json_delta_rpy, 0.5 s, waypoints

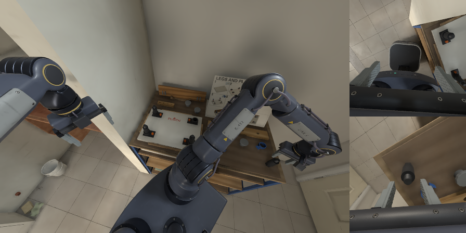R -238 -575 120, -1 -10 -100, 99 11 -2, 50. L 376 -15 366, 0 0 -100, 0 -100 0, 110. Base. Head -46 52. Camera 22 -56 726, 42 -44 -79, -73 -69 0

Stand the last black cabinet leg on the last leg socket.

{"right": {"position": {"x": 0.0, "y": 0.4, "z": -22.8}, "rotation": {"roll": 5.1, "pitch": -0.4, "yaw": 37.0}}, "left": {"position": {"x": 0.0, "y": -0.1, "z": 0.0}}, "head": {"pan": 0.1, "tilt": 0.0}}
